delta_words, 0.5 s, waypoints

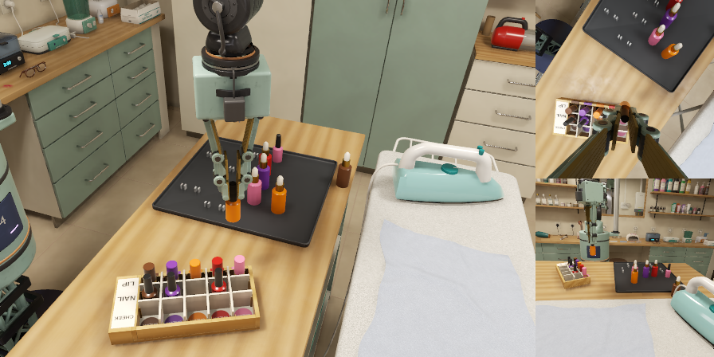R -45 499 672, 1 100 1, 99 -1 16, 14. Camera 729, 2 58 81, 100 -4 0

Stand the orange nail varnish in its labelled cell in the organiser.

R left 64 down 22 near 97 tipnear 1 tipleft 1 close 5
